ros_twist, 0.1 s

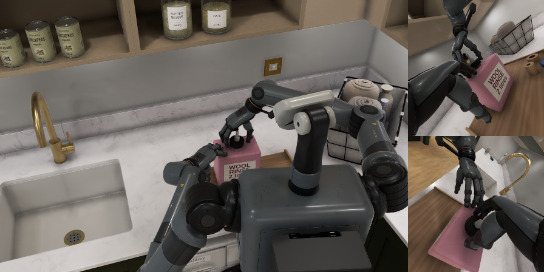R 580 90 1102, -1 -1 -100, -14 99 0, 63, tips 17 7 124, 27 86 125, 6 86 125, -13 41 67. L 495 177 1059, 42 -31 -85, -68 51 -52, 96, tips 17 13 122, 29 -104 124, 6 -107 124, -18 -107 121. Camera -619 228 2108, 78 -1 -63, -4 -100 -3

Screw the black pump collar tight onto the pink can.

right_twist: {linear: {x: 0.007, y: -0.001, z: -0.001}, angular: {x: 0.00, y: 0.00, z: 1.35}}
right_gripper: {position: 0.063}
right_thumb: {thumb_x: 0.000, thumb_y: 0.000, thumb_z: 0.000}
right_index: {index_x: 0.000, index_y: 0.000, index_z: 0.000}
right_middle: {middle_x: 0.000, middle_y: 0.000, middle_z: 0.000}
right_ring: {ring_x: 0.000, ring_y: 0.000, ring_z: 0.000}
left_twist: {linear: {x: 0.000, y: 0.000, z: 0.000}, angular: {x: 0.00, y: 0.00, z: 0.00}}
left_gripper: {position: 0.087}
left_thumb: {thumb_x: 0.000, thumb_y: 0.000, thumb_z: 0.000}
left_index: {index_x: 0.000, index_y: 0.000, index_z: 0.000}
left_middle: {middle_x: 0.000, middle_y: 0.000, middle_z: 0.000}
left_ring: {ring_x: 0.000, ring_y: 0.000, ring_z: 0.000}
